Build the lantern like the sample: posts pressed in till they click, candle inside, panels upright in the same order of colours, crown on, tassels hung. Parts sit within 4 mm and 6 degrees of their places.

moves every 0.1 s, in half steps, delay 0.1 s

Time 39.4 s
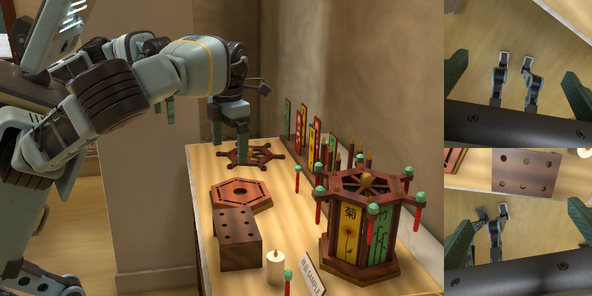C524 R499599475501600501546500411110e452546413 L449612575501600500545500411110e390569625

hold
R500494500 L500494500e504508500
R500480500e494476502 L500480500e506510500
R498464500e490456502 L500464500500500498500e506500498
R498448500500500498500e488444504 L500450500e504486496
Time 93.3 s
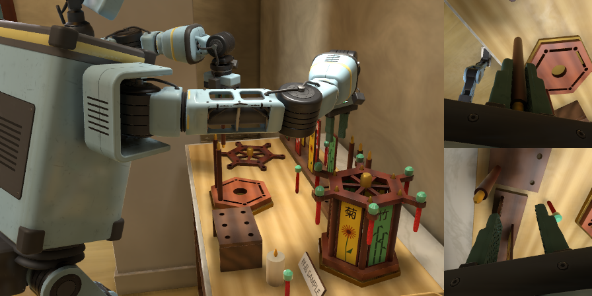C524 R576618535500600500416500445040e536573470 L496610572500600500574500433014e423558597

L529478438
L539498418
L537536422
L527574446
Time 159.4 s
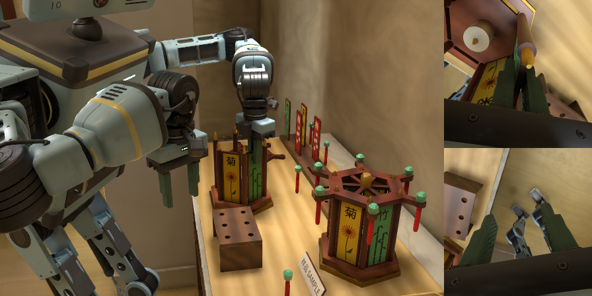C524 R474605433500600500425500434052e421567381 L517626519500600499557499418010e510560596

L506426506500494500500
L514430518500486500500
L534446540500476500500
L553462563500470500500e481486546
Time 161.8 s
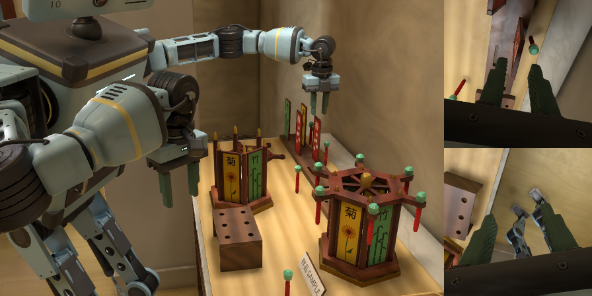C524 R474605433500600500425500434052e420567381 L576618588500600500599500512026e503561614

L500504500
L498530500
L498556502
L498570502
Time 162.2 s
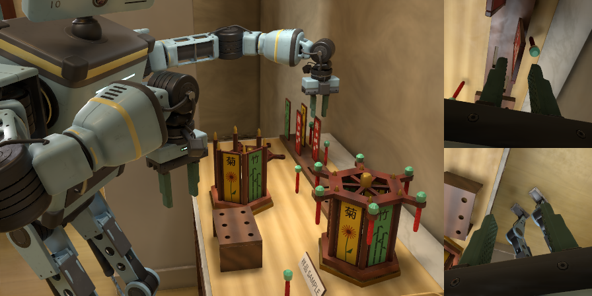C524 R474605433500600500425500434052e420567381 L576622588500600500599500512026e503562614

L500562500
L500538500
L500512500
hold
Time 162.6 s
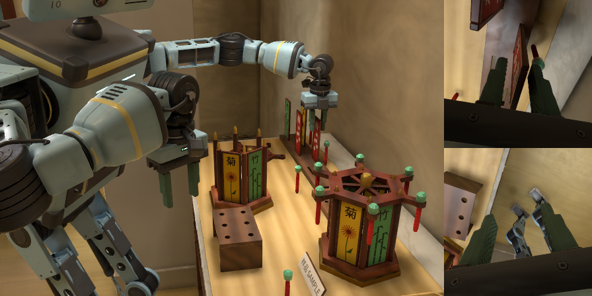C524 R474605433500600500425500434052e420567381 L576633589500600500599500512026e503567614

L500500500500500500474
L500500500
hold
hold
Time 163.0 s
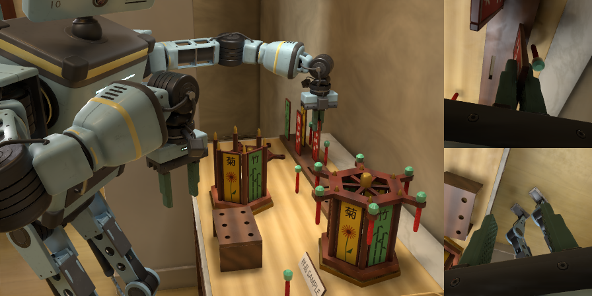C524 R474605433500600500425500434052e420567381 L576633589500600500599500512005e503567614

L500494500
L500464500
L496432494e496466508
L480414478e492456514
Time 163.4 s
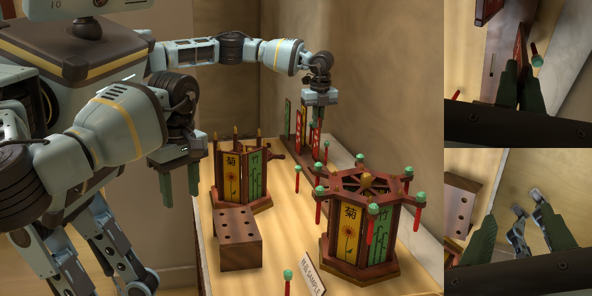C524 R474605433500600500425500434052e420567381 L576627588500600500599500512005e503566614

L464416460
L449428439
L435454427
L429470421
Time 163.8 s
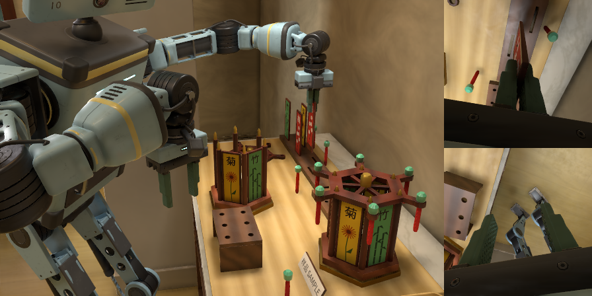C524 R474605433500600500425500434052e421567381 L567611579501600501599499512005e501558618

L427482417
L425492415
L425498415e506488488
L425502415e508486484
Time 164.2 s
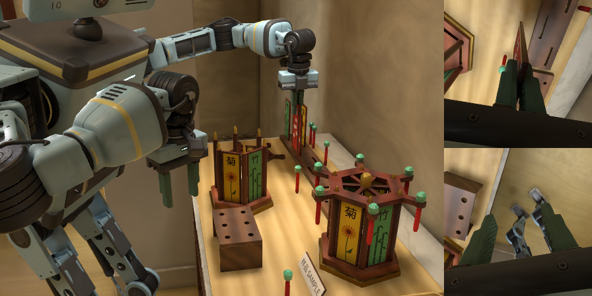C524 R474605433500600500425500434052e421568381 L549608559501600501599499512005e500555619

L427504415e512492478
L427512415e516498472
L429518419e518498466
L437532429e518502466
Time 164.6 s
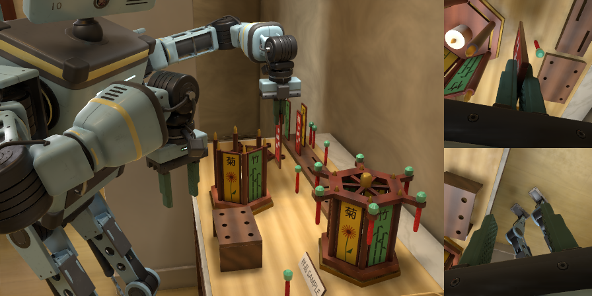C524 R474605433500600500425500434052e421568381 L535610544501600501599499512005e502554615

L453544447
L474552472
L492548490
L498530500
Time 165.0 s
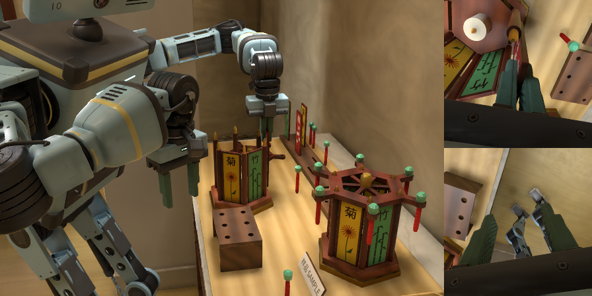C524 R474605433500600500425500434052e421568381 L526619534500600501599500512005e505556609

L500510500
hold
hold
hold
L488502502
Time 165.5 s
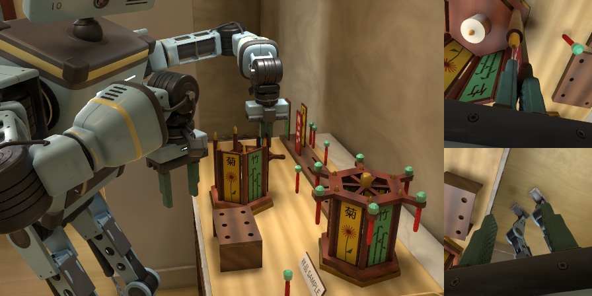C524 R474605433500600500425500434052e421568381 L526622534500600500599500512005e506558608

L478506502
L482508500
L494510500
L500514500
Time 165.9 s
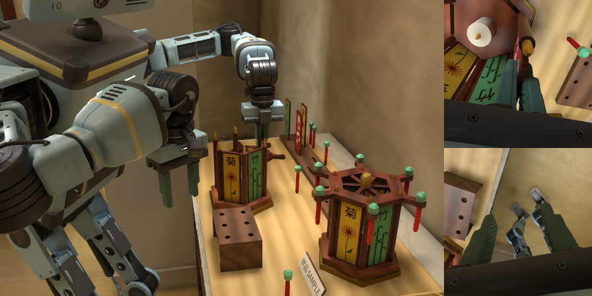C524 R474605433500600500425500434052e421568381 L523623534501600500599499512005e505558609

L500518500
L500526502500496500500
L500530502502492498500
L500522500
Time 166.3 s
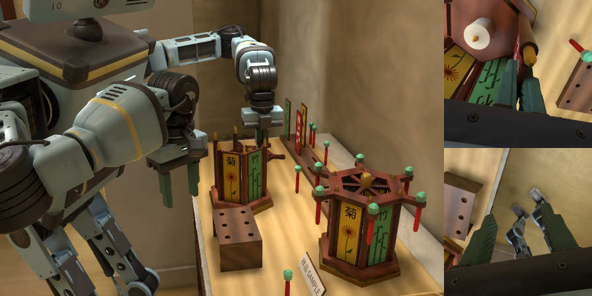C524 R474605433500600500425500434052e421568381 L523627534501600500599499514005e506560609

L500512502502496500500
L500514502
hold
L500514502502498500510
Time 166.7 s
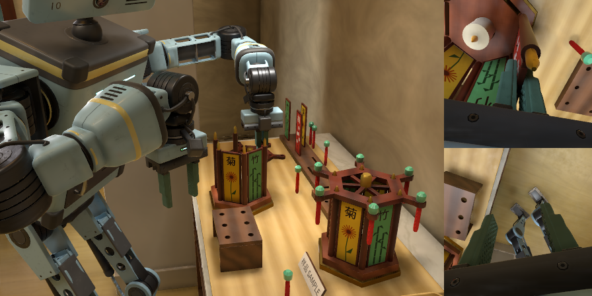C524 R474605433500600500425500434052e421568381 L523628534501600500599499515005e506561609

L500514502502498500505
L500500498500498500500
L500478498
L500458500e496476504
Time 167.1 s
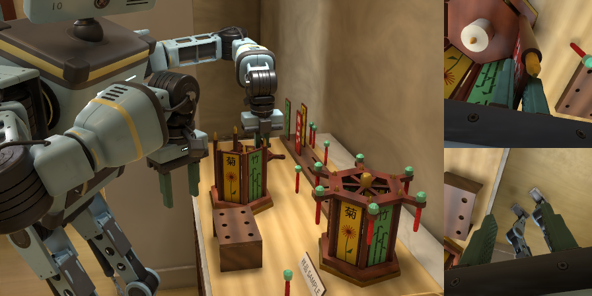C524 R474605433500600500425500434052e421568381 L523629534501600500599499516010e506561609

L500442500e494466506
L502430502500500500516
L506426508
L512428520
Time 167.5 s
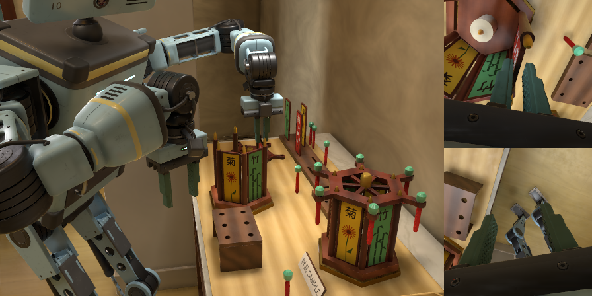C524 R474605433500600500425500434052e421568381 L524616535501600500599499516020e505555610

L527444548
L541462574
L551482591500502502500
L553492593e467506552
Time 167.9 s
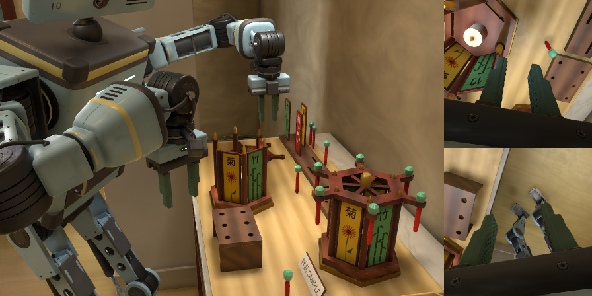C524 R474605433500600500425500434052e421568381 L530605546501600500599499516026e501553617

L553500593500502500500e469504544
L551500595
L551502595
L553502595
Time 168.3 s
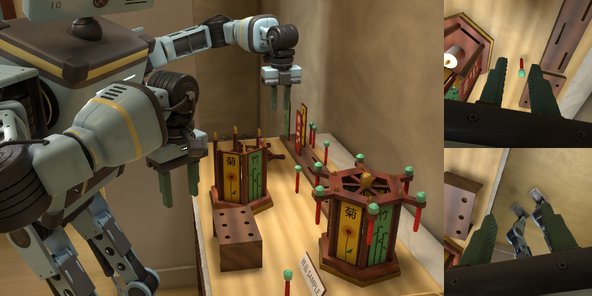C524 R474605433500600500425500434052e421567381 L542605567500600500599500514026e494554627

L553504593500502500500
L553508593
L551512595
L551518593502502500500
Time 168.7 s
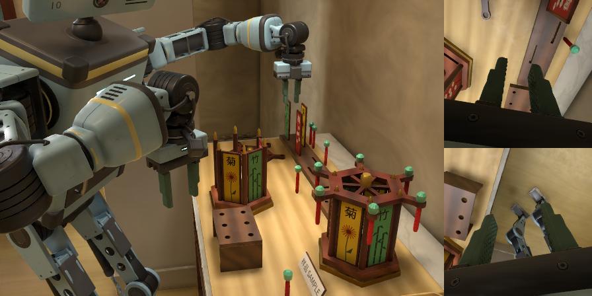C524 R474605433500600500425500434052e421568381 L553606587500600499599500513026e491557631

L547532587
L541544574e502508498
L527548548
L514542522500502498500
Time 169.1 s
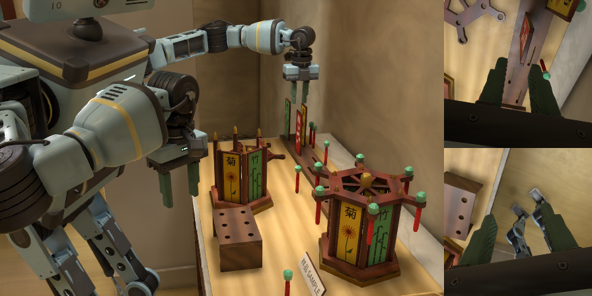C524 R474605433500600500425500434052e421568381 L563613604499600500599501513026e491560631

L504526506
L500510502
hold
hold
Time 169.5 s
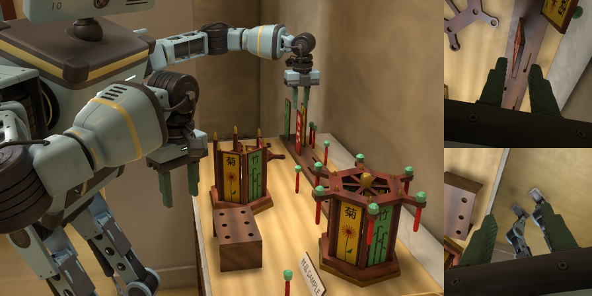C524 R474605433500600500425500434052e421568381 L564618606500600500599500512026e491561631

L500530500
L500560500
L500572500
L500562500
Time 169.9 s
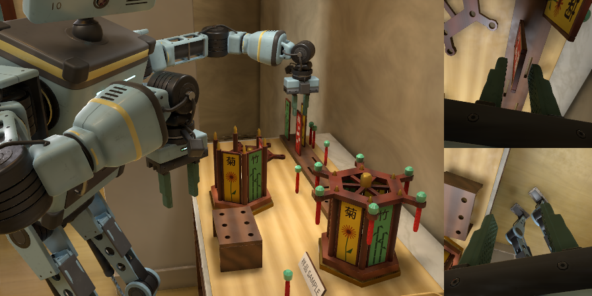C524 R474605433500600500425500434052e421568381 L564626605500600500599500512026e491563631

L500538500
L500512500
hold
L500500500500500500474
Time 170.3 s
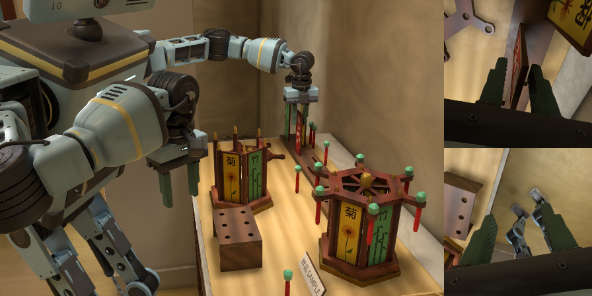C524 R474605433500600500425500434052e421568381 L564633605500600500599500512026e492566631

L500500500
hold
hold
L500494500
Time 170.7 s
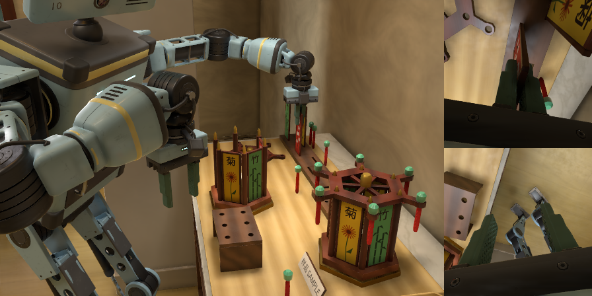C524 R474605433500600500425500434052e421568381 L564633605500600500599500512005e492566631

L500464500
L500430498
L498402496e492464504
L494390492
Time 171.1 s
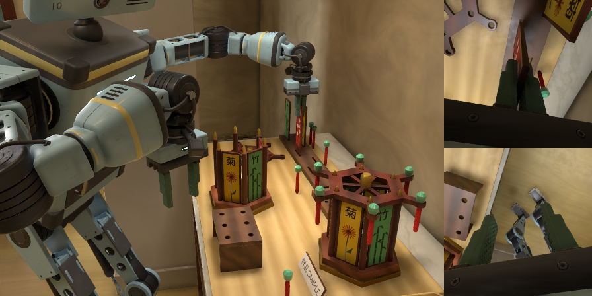C524 R474605433500600500425500434052e421568381 L564623605500600500599500512005e491564631

L490388486
L486392478
L480394470
L472398460
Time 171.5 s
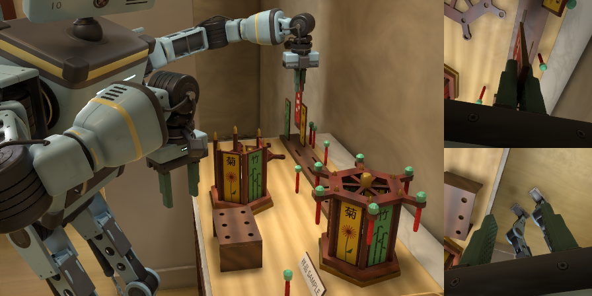C524 R474605433500600500425500434052e421568381 L561599602500600500599500512005e490556631

L463406450
L455418437
L449432429e498472492
L443446421e500472490
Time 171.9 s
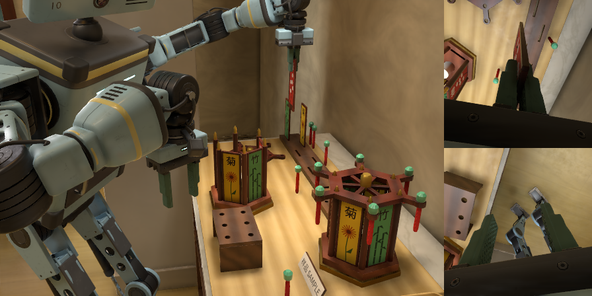C524 R474605433500600500425500434052e421568381 L553580590500600500599500512005e490550630

L437462413e502474488
L435476409
L433488409
L433498409
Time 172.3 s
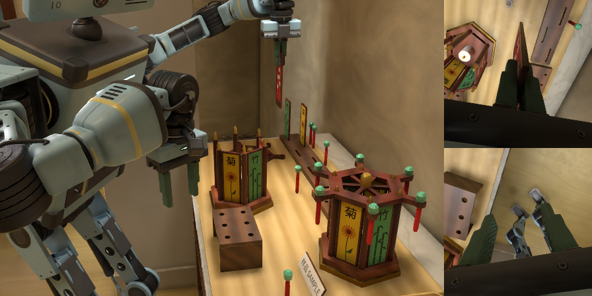C524 R474605433500600500425500434052e421567381 L539572572501600501599499512005e491545627

L431498409
L429500409e514478470
L427500411e514474466
L425500413e516474460
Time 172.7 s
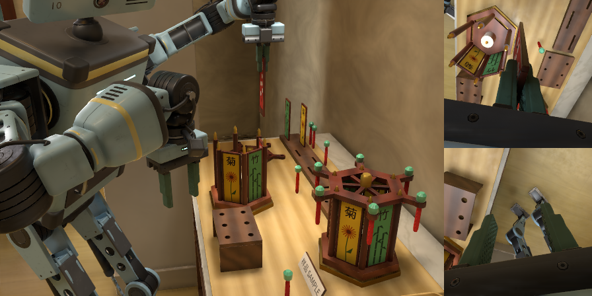C524 R474605433500600500425500434052e421568381 L523572553500600501599500512005e494541622

L419500421e516476460
L415506429e514476458
L421532443e512486466
L433564455e514502474
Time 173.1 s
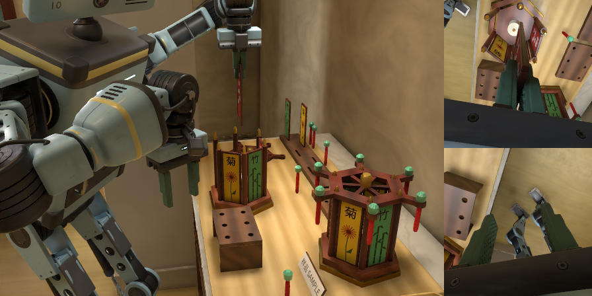C524 R474605433500600500425500434052e421567381 L506573537501600500599499512005e497536613

L452588469
L468604480
L478612488
L486612492500498500500e520542490
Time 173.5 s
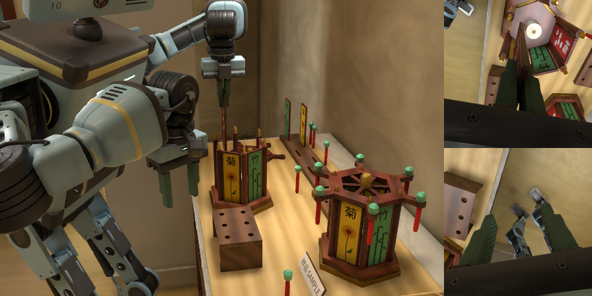C524 R474605433500600500425500434052e421568381 L496593531500600500599500512005e501539609

L492610496e518542490
Re500496500 L496606498e516546492
L496588500e514544494
L500558500e506524494
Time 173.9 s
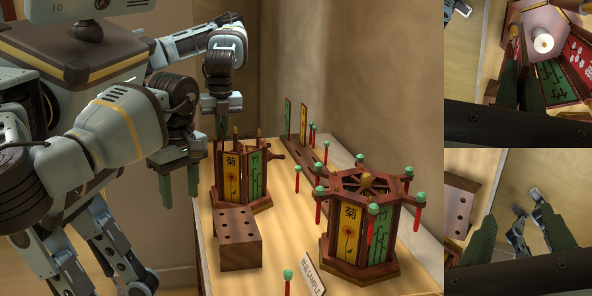C524 R474605433500600500425500434052e421568381 L494616530500600500599500513005e505549607

L498536502e504516496
hold
hold
hold
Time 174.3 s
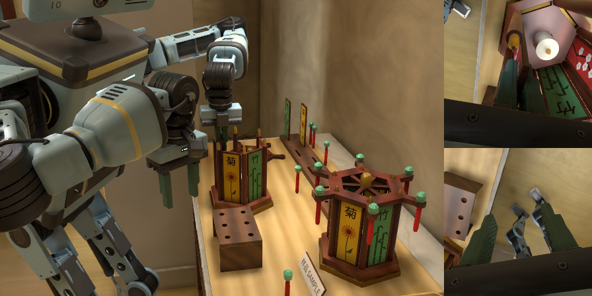C524 R474605433500600500425500434052e420567381 L494622530500600500599500513005e506553606

hold
hold
L490504498
L480508498500502498500
L482510498
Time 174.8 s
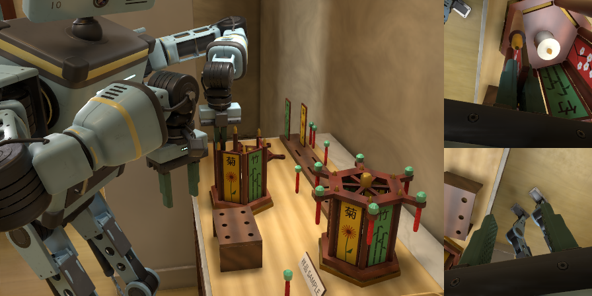C524 R474605433500600500425500434052e420567381 L493623530500600500599500512005e506553605

L492510500
L498514500
L500518500
L500526500500494500500
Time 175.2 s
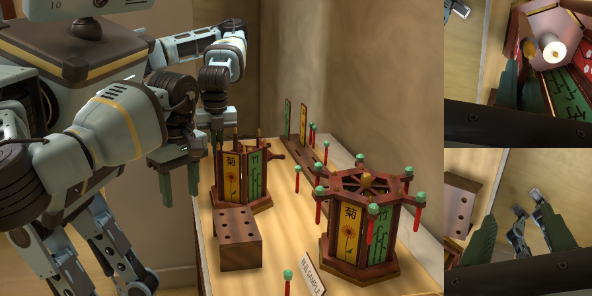C524 R474605433500600500425500434052e420567381 L491625530501600500599499512005e507554604

L500530500500492500500
L500522500500494500500
hold
hold
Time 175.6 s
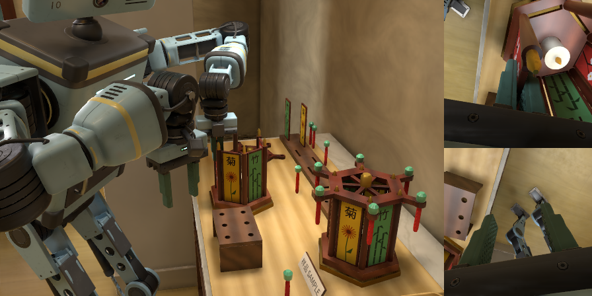C524 R474605433500600500425500434052e420567381 L491629530501600500599499515005e507557604

L500504500500498500510
L500504500500498500505
L502500500
L502480500500498500500
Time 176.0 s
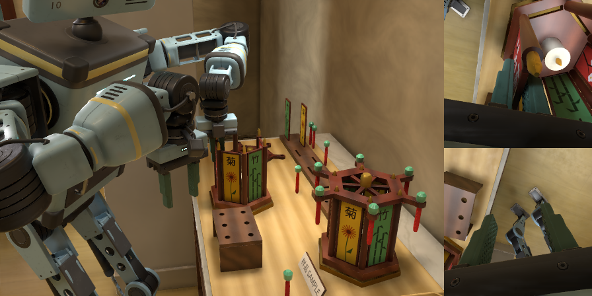C524 R474605433500600500425500434052e420567381 L491630530501600500599499515010e507557604

L500460500
L500440500
L502430502500500500516e488458510
L508424508
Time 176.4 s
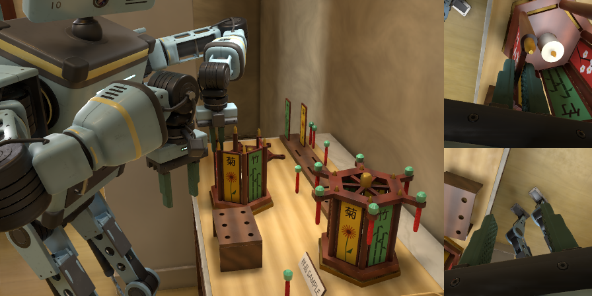C524 R474605433500600500425500434052e420567381 L491620530501600500599499516011e506554605

L516424518
L537444544
L557464571500502502500
L569484585
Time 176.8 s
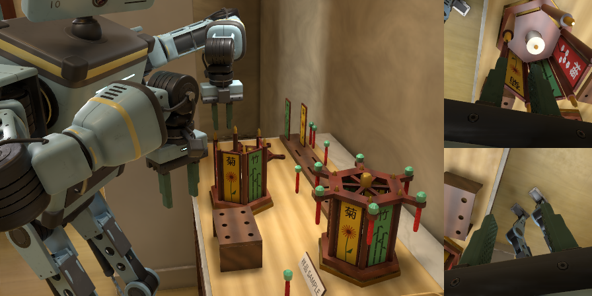C524 R474605433500600500425500434052e420567381 L497607537501600500599499516026e502547612

L571496587
L573502587e457522562
L573502587e457518554
L573500587500502498500e461520546
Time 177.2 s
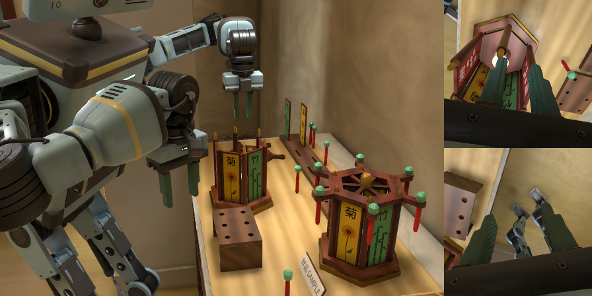C524 R474605433500600500425500434052e420567381 L513605555500600500599500515026e492552628

L571498587e466518536
L571502587e472516528
L573500587
L573502587502502500500
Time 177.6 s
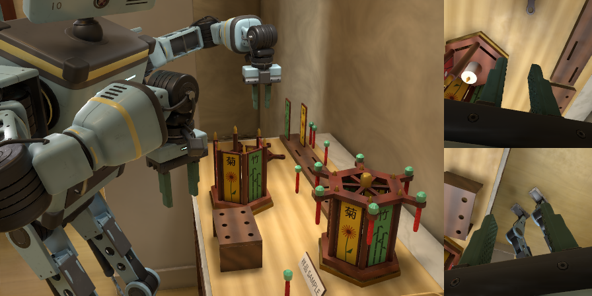C524 R474605434500600500425500434052e421567381 L529605574500600499599500514026e485556637

L573502587
L573504585
L571504585
L571506585
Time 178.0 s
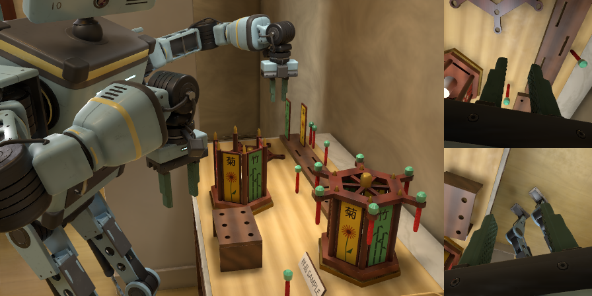C524 R474605433500600500425500434052e421567381 L544606592500600500599500514026e483559639

L573508585500502498500e514494488
L573514585e520492480
L573516585
L569526581
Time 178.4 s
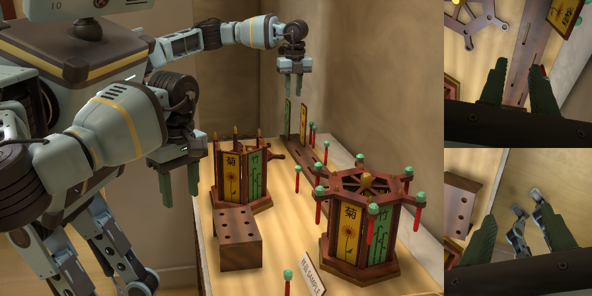C524 R474605433500600500425500434052e421567381 L560608611500600499599500513026e486558636

L565536573502502500500
L547540551
L526540524
L510526508
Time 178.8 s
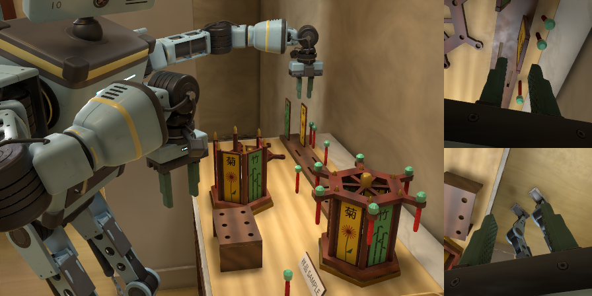C524 R474605433500600500425500434052e420567381 L571615624499600500599501512026e494560628

L504510502
hold
hold
hold
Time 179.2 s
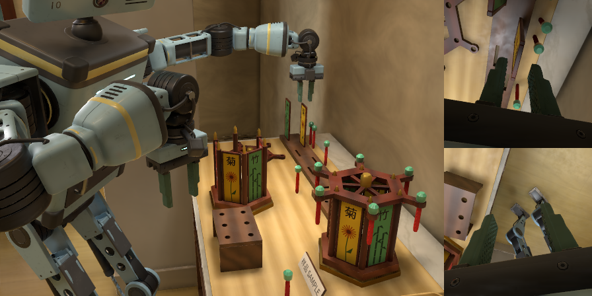C524 R474605433500600500425500434052e420567381 L572618625500600500599500512026e495561627

hold
L498530500
L498560500
L500572500
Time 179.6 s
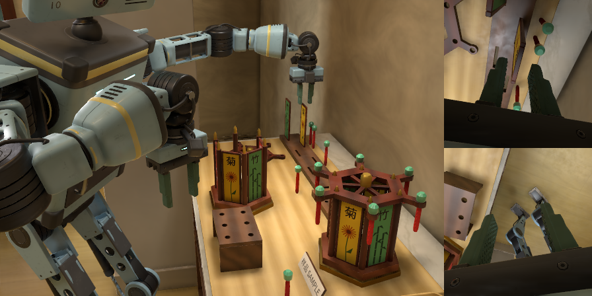C524 R474605433500600500425500434052e420567381 L572622625500600500599500512026e495562627

L500562500
L500538500
hold
hold
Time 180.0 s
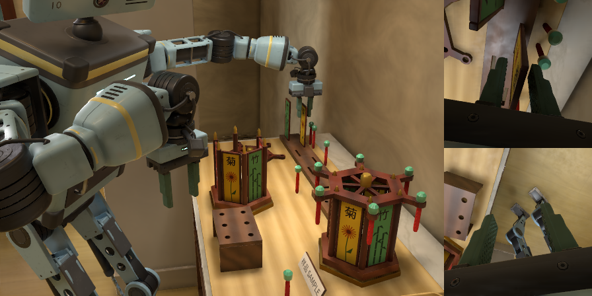C524 R474605433500600500425500434052e420567381 L572633625499600500599501512026e495567627

L500498500500500500474
hold
L500500500
hold
